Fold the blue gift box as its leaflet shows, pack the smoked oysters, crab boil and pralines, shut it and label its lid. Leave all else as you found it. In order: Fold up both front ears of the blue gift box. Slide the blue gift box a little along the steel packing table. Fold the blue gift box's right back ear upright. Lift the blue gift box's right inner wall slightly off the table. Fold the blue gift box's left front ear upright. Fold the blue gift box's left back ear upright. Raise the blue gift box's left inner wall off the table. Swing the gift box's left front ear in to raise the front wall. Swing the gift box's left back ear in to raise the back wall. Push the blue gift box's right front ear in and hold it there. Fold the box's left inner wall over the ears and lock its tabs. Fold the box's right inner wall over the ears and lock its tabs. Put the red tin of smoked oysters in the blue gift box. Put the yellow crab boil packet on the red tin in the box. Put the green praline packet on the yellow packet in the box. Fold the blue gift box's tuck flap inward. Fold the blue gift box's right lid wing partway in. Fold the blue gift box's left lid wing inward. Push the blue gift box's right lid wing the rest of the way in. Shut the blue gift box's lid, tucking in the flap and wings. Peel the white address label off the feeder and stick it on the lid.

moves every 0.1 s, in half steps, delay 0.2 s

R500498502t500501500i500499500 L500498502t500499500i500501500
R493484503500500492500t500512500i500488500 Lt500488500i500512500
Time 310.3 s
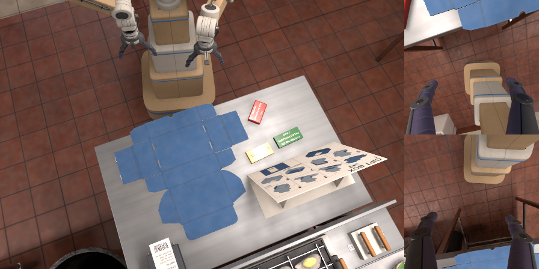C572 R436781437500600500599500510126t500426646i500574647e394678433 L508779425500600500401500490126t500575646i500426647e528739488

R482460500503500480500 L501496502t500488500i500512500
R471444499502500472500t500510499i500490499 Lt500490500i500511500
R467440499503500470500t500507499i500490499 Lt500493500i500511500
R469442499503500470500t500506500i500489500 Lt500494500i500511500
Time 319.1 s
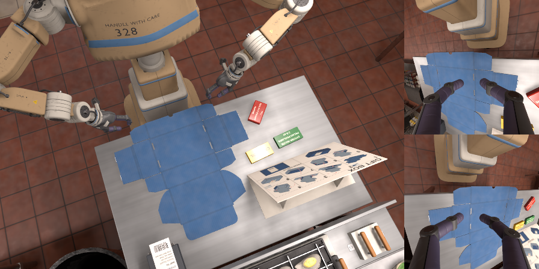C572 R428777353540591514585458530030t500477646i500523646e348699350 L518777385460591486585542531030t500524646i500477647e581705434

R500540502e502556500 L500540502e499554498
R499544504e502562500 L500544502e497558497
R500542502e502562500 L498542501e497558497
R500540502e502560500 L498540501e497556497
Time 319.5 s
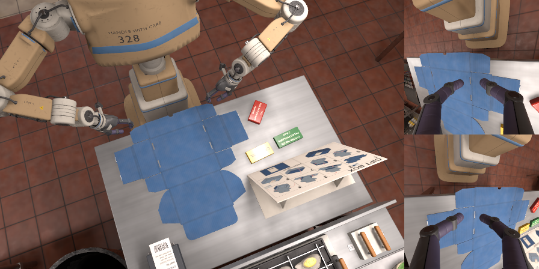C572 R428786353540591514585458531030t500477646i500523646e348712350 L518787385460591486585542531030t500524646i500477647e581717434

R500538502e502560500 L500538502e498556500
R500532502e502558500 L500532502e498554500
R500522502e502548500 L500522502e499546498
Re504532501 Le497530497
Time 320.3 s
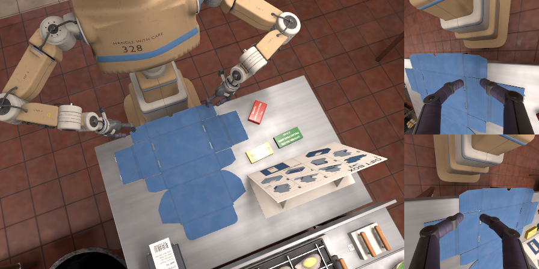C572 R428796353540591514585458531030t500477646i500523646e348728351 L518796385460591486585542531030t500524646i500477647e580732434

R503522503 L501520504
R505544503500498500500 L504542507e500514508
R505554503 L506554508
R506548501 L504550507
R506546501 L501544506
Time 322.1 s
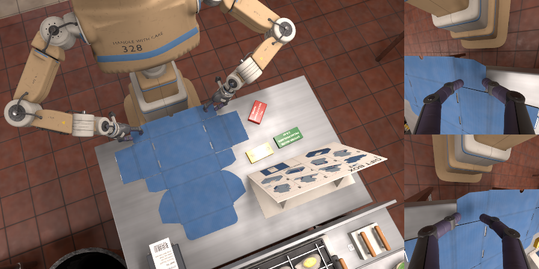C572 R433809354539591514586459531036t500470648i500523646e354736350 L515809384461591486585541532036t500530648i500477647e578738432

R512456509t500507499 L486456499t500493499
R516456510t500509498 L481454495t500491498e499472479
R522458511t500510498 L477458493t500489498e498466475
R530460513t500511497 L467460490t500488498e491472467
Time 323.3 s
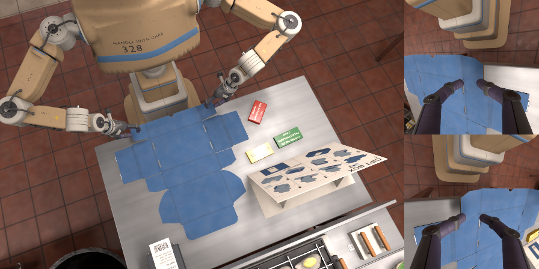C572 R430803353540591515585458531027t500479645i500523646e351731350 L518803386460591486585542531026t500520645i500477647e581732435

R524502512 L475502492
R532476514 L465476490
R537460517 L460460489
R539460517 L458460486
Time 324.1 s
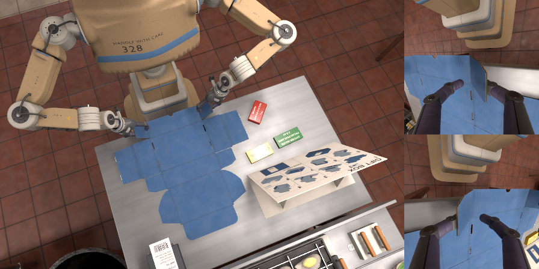C572 R442801358540591515585458531031t500476646i500523646e363732345 L506801381460591486585542531031t500524646i500477647e574732422

R551494520 L448494484
R550504522t500505499 L446504483t500496500
R556512523t500512498 L443512481t500488498
R558520526t500522497 L441520480t500478497
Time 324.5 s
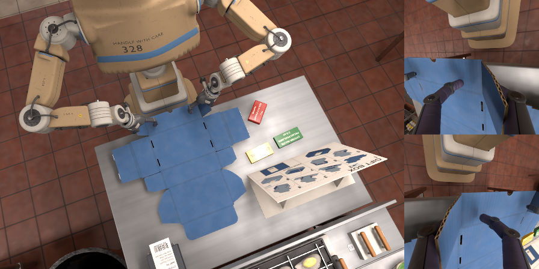C572 R451800361538591514586459531043t500463648i500523646e373732343 L497800378462591486586541532043t500537648i500477647e568733414

R560526526t500534496 L439526480t500466496
R556528523t500546495 L441528482t500454495
R552526522t500556492 L446526483t500444493
R516526510t500514496 L480524497t500485496
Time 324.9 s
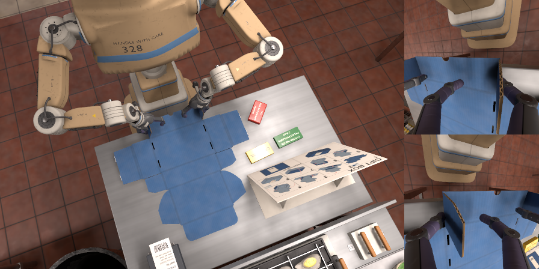C572 R461805364538591514586460532031t500475646i500523646e383736344 L487805374462591486586541532033t500527647i500477647e560737408

R501502504t500491502e498500500 L496502501t500508502
R492464500t500485505e490474491 L507466506t500515504
R482432496t500489503 L517434508t500511503
R474412490t500495502 L526412510e529436501
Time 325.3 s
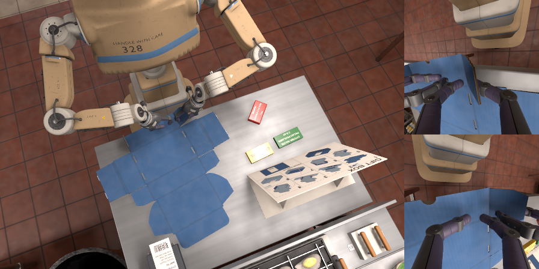C572 R464808365539591515585458531022t500485644i500523646e384737344 L485808373461591486585542531021t500515644i500477647e559738408

R467414482e471434485 L536414506e536420506
R467436457e461434489 L554436490t500501500e537432517
R466464433 L570462471
R468488410 L583486454
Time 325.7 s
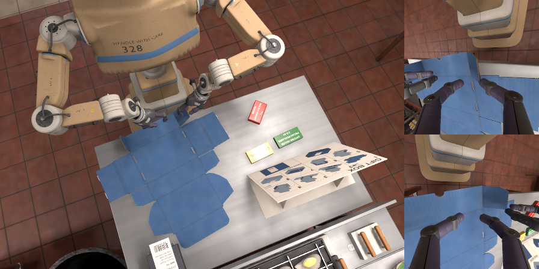C572 R458791362540591514585458531029t500477646i500523646e378724341 L491792374460591485585542531029t500523646i500477647e566724410

R470502401 L587502444
R472512399 L588512440
R475518398 L586518438
R480526401 L578526438
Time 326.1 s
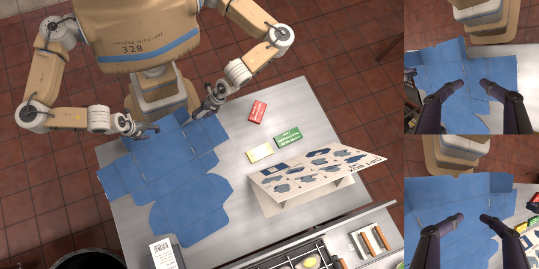C572 R452790343540591515585457531029t500477646i500523646e371721341 L508790364460591486585542531030t500524646i500477647e571722414

R486532402 L575534435
R492542404 L569542432
R497548407 L563548433
R499548418e601502499 L555548439
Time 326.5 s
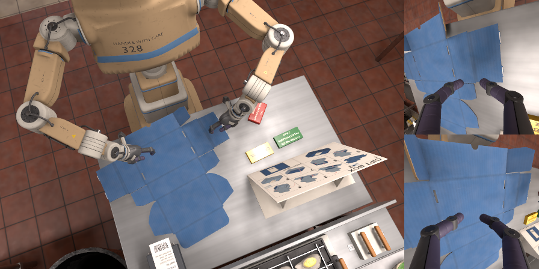C572 R448796322540590516585457531029t500477646i500523646e378722341 L525796351459590486585543531030t500524646i500477647e567722410

R500546428500500502500e624504513 L548546445500498498500e409504434
R501532443498500501500e617514519 L537532457499498498500e409508442
R502512466e572516519 L522512474e438510465
Re527508508 Le474504488
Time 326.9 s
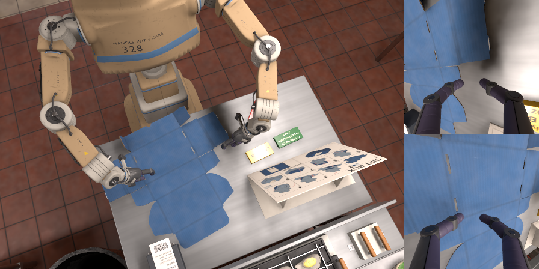C572 R448807305539590517585457531029t500477646i500523646e399723342 L536807338459590487585543532030t500524646i500477647e551724398

hold
R498498508498500500500
R496498507498500500500
hold
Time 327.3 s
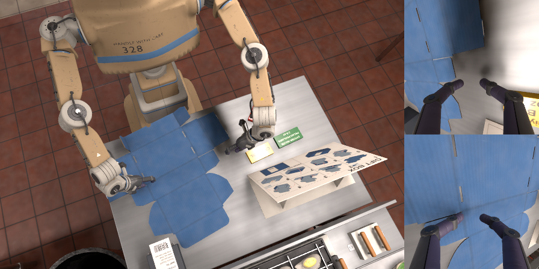C572 R448807302539591515585458531029t500477646i500523646e402724343 L538807335460591486585542532030t500524646i500477647e549724397

hold
hold
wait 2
R498494510 L494498509
L494496509498500500500
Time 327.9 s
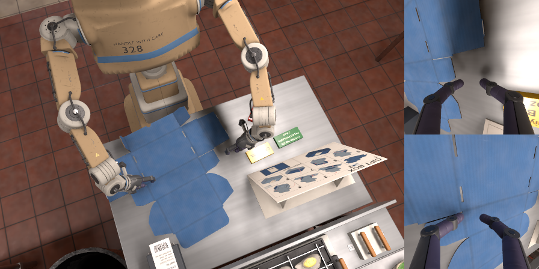C572 R448807302540591515585458532029t500477646i500523646e401724343 L538807335460591486585542532030t500524646i500477647e549724397

L496496509
hold
hold
L472492506507486504500t500505500i500495500
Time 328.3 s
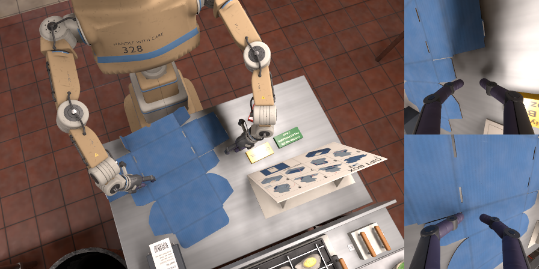C572 R448807302540591515585458532029t500477646i500523646e400723343 L537807336460591485585542531030t500524646i500477647e551724398

L446488504512472509500t500517500i500483500
L430486502516464512500t500516500i500483500
L432484501516464512500i500488500
L434486503516466510500
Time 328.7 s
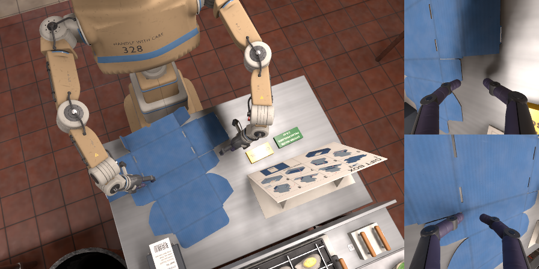C572 R448807302540591515585458532029t500477646i500523646e400723343 L529806335458590485576544548056t500537646i500465647e551725398

L432486503516466510500
L434486501516466512500
L432484501516464512500
L434486501514464511500
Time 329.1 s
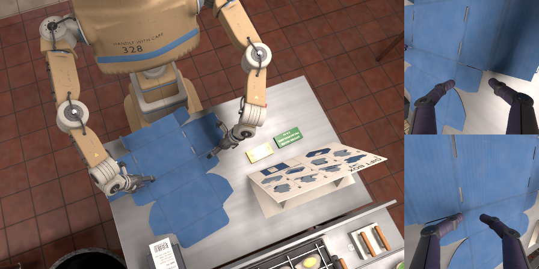C572 R448807302540591515585458532029t500477646i500523646e400723343 L515803334455588485558542570064t500541646i500460647e550727398

L434488501514466511500
L434490501516466512500
L432492501516464512500
L434496501516464510500
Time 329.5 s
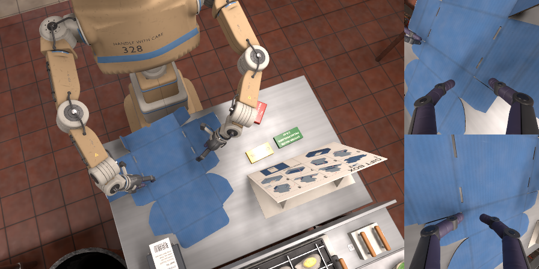C572 R448807302540591515585458532029t500477646i500523646e400723343 L502801334453586483536537586064t500541646i500460647e547731397

R498496508 L434502501516464512500
L436506500514466511500
L434508499514466511500
L434508499516464510500
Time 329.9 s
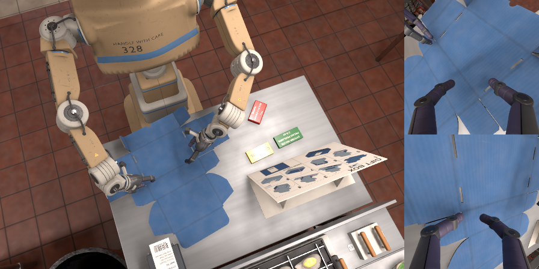C572 R448807302540591515585458532029t500477646i500523646e400723343 L488802333451585480510528595064t500541646i500460647e542736396

L436510502516464510500
L436510502514466511500
L434510499514466511500
L434510499514464511500
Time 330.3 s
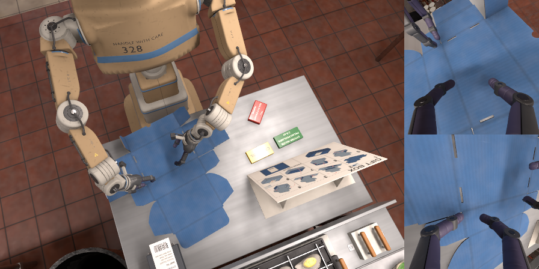C572 R448807302540591515585458532029t500477646i500523646e400723343 L474805332450583477484517597064t500541646i500460647e534741396

L436510500514464509500
L442512501514468509500
L451514501512472509500
L469520503507482506500
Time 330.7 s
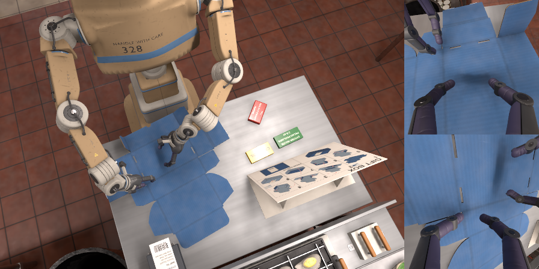C572 R448807302540591515585458532029t500477646i500523646e400723343 L461808331450582474459504591064t500541646i500460647e525745395

L487524503
L499530504
L505526503
R499498506 L517526514500504500500
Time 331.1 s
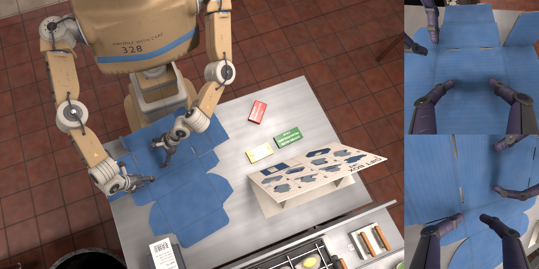C572 R448807302540591515585458532029t500477646i500523646e400723343 L457812330450582472452500588063t500541646i500461646e521747396

R498498501 L532526522502506499500e523506505
R498498500 L545526527503508497500i500499501
L552526531503510495500
R501496502 L552526531503510495500
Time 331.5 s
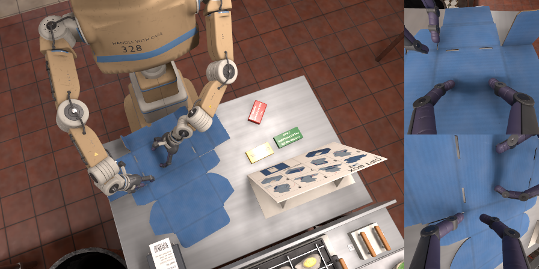C572 R447807302540591515585458532029t500477646i500523646e401724343 L460812332446580473456501590064t500541645i500460646e525748397

L550526530503510495500t500501501
R500496500500502500500 L550526530503508495500
L550526532504508493500i500499502
L550526532504510493500t500500501
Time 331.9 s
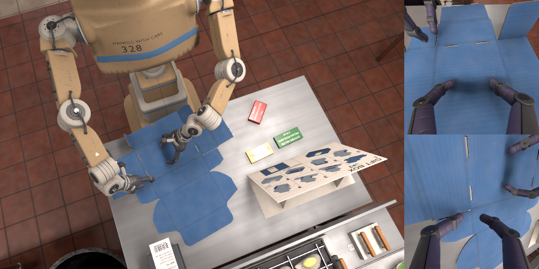C572 R447807302540591515585458531029t500477646i500523646e402724343 L467812336445580476460501592065t500541646i500460646e532749399

R499496504 L546526531504510493500
L537528525
Li500501501
hold
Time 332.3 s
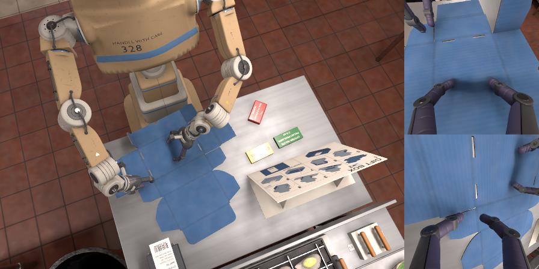C572 R447807301540591515585458531029t500477646i500523646e402724343 L474812339444580478465501594066t500541646i500458647e538749401

Li500502501
L511528513
Li500502501
R501496502
R502496500 Li500503501
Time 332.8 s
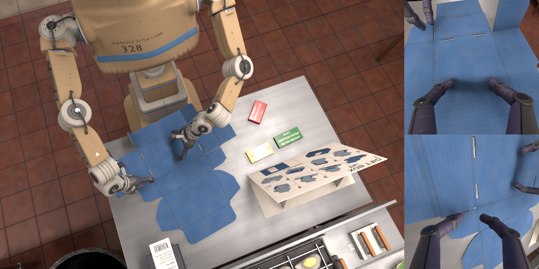C572 R447807301540591515585458531029t500477646i500523646e402724343 L474812339445580479465501594066t500541646i500458647e538749401

hold
hold
hold
L511500513i500504501
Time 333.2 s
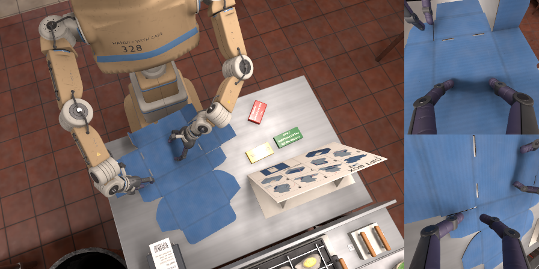C572 R448807301540591515585458531029t500477646i500523646e403724344 L474812339445580479465501594066t500541646i500458647e538749401

L511478513i500504500
L504474507
Li500500499
R498496508 L499492506
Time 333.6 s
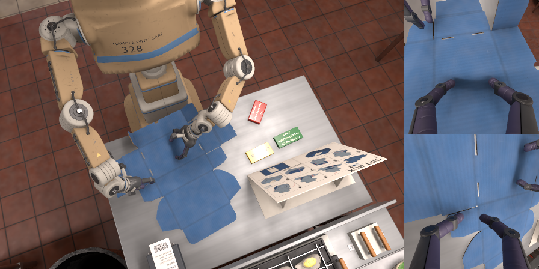C572 R448807300540591515585458531029t500477646i500523646e403724343 L476809340446582480465500594063t500541647i500462647e539748401

Li500498500
Lt500500499
hold
hold
L501498502
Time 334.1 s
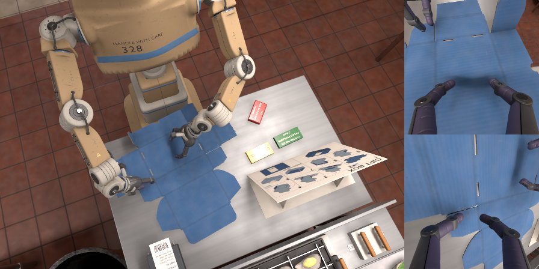C572 R448807301540591515585458531029t500477646i500523646e403724343 L476808340446582480465500594064t500541646i500460647e539748401

L502498500
hold
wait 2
B500497503
B501486512
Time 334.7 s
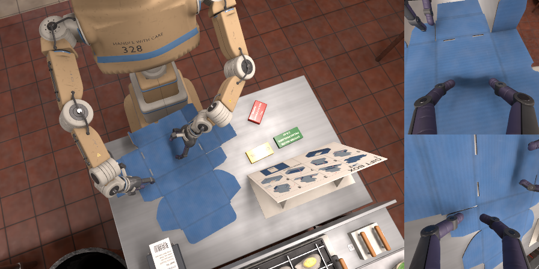C572 R448807301540591515585458531029t500477646i500523646e403724343 L476809340446582480465500594064t500541646i500460647e539747401

L500498502 B501471526
B502457538
B502452543
B503456539
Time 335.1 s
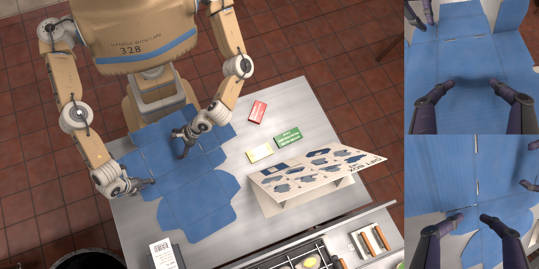C572 R449807298539591517584458535029t500477646i500523646e399724337 L474809339447582477461500592064t500541646i500460647e532747402

B502467529
B501484515
hold
hold
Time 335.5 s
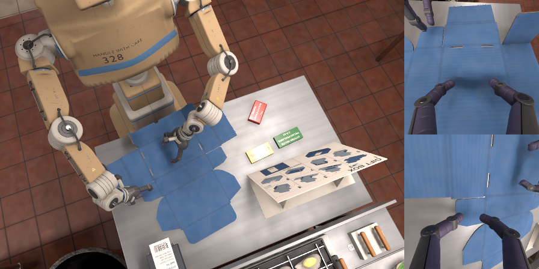C572 R446807292537590521580457543029t500477646i500523646e396724328 L468809334450582473452500588064t500541646i500460647e523747405

hold
hold
R493498504
hold
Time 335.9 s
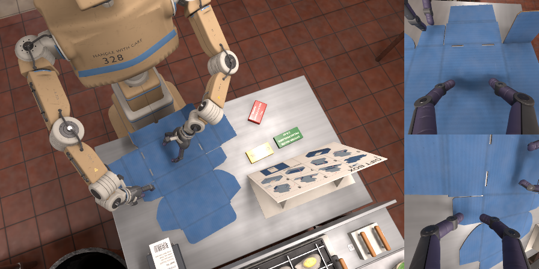C572 R448807292537591520580458543029t500477646i500523646e396724328 L470809335450582472452500588064t500541646i500460647e523747405

hold
R490496508 L501510506
R480496506 L498522508
R474498506 L496528509500502500500
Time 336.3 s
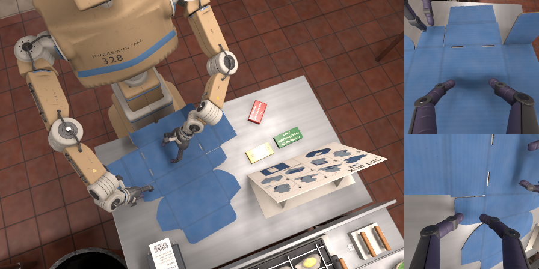C572 R447807292537591520580458543029t500477646i500523646e396724327 L469809335450582472452500588064t500541646i500460647e523748405

R478500507 L498526508
R486512507 L500524510
R498522508 Lt500500501
R514516511 Li500500501
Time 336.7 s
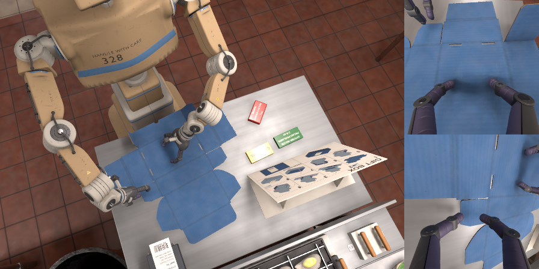C572 R443808292537591520580458543029t500477646i500523646e391724326 L469812335449581472452501588064t500541645i500460646e522749405

R525502516
R521490515t500498500
R515480514
R510474511500500498500
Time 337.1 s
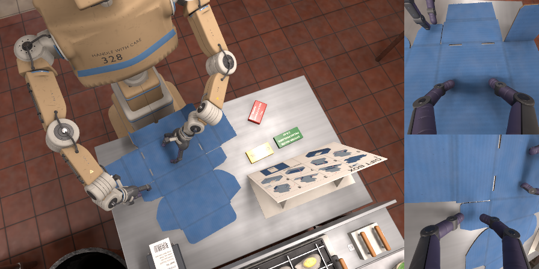C572 R446809294537591520580458543033t500473647i500523646e394725327 L469812336449581472453501588064t500541645i500459646e522749405

R508468510t500506499 Lt500501502i500499502
R512462511t500508499 Li500499502
R513458513t500510498
R519456515t500511498
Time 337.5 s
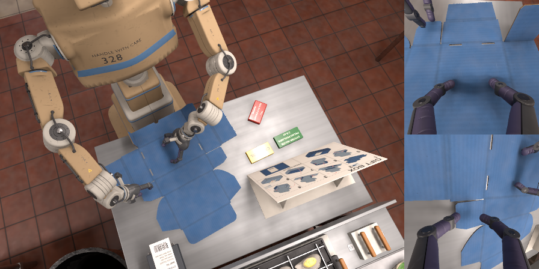C572 R447805294537591519580458543036t500470647i500523646e392721325 L469812335449581472453500588064t500541646i500460646e522749405

R523458518t500512498
R530462521t500511498 Lt500501500
R528470521t500510498
R499490504
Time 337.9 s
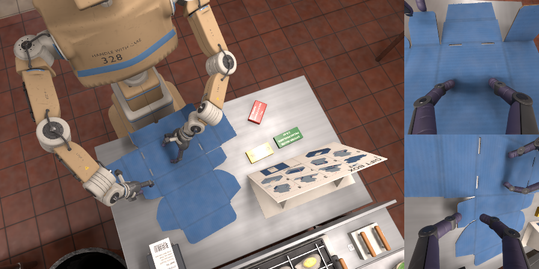C572 R450797296537591519580459543031t500476646i500523646e391716325 L469812336449581472453500588064t500541647i500460646e522749405

R460510485t500503499
R448534476t500497500
R457552482t500494501 Li500498502
R483556494t500494501
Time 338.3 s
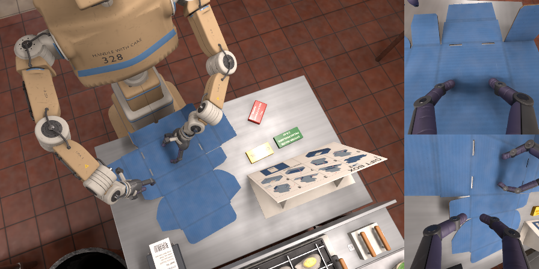C572 R447796295537591520580458543023t500483644i500523646e389718324 L469812335449581472453501588064t500541646i500460646e522749405

R503548505t500496501
R516526512
R523502516
R528476519
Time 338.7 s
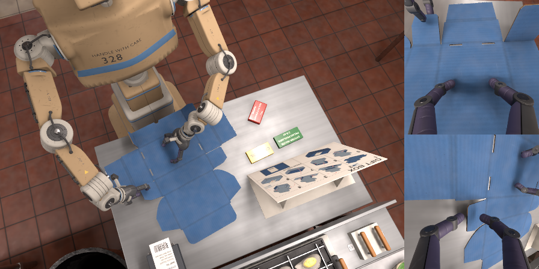C572 R445808294537591521580457543029t500477646i500523646e392724326 L469812335449581471452501588064t500541646i500460647e523749405

R534462522 Li500497502
R538460523
R538468523 Li500497501
R539476526 Li500496501
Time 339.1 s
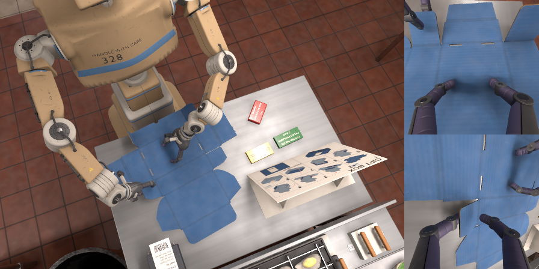C572 R451803297537591520580458543030t500476646i500523646e394721326 L469812335449581471452501588064t500541646i500460647e523749405

R543480528t500501500
R547486529
R547494529t500502500
R543506526
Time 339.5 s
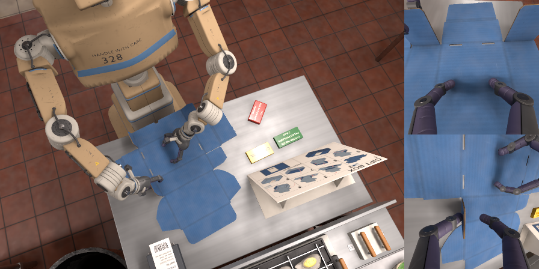C572 R460799301537591520580458543031t500475646i500523646e399719329 L469812335449581472452501588064t500541646i500460647e523749405

R543516526 Li500496501
R539524526t500502500
R538530523
R528532519 Li500496501
